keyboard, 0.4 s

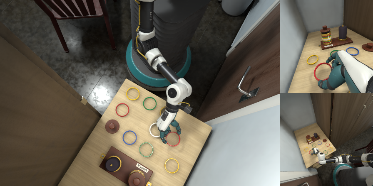R 159 1025 52, 38 70 -60, -85 0 -53, 41, tips 15 8 125, 15 85 126, 6 44 66, -10 41 59, -21 40 54. Base. Camera 1080, 1 97 25, 100 -1 0

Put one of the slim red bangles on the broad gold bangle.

> a75 r36 s31 e8 x15 little 0 1 -1
